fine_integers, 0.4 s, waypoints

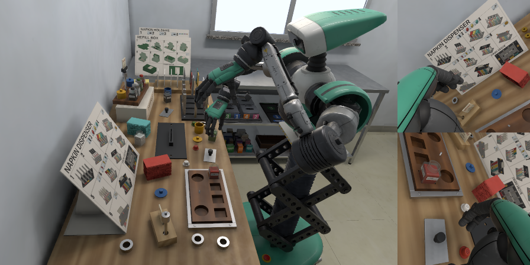R 383 -81 121, 1 -1 -100, 69 72 0, 58, tips 15 10 124, 23 83 125, 7 83 125, -10 41 66, -21 39 59. L 442 178 390, 0 0 -100, -100 0 0, 96, tips 15 12 123, 21 -106 124, 4 -106 125, -13 -107 122, -28 -104 102. Base. Camera 590 934 751, -11 -84 -53, -99 9 7
38291,-8147,12084,11642,29082,-121,5790,1478,1029,12446,2341,8306,12548,667,8332,12532,-961,4062,6587,-2107,3945,5935,44245,17836,39023,22167,-22197,31,9600,1509,1202,12308,2106,-10568,12423,400,-10622,12529,-1251,-10689,12155,-2812,-10441,10219,0,0,0

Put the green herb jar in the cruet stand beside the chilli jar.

37226,-17605,10932,6324,30771,-57,5774,1481,1015,12445,2342,8322,12549,668,8349,12535,-962,4066,6562,-2127,3948,5888,44242,17848,39020,22177,-22200,18,9600,1509,1202,12308,2106,-10568,12423,400,-10622,12529,-1251,-10689,12155,-2812,-10441,10219,0,0,-2
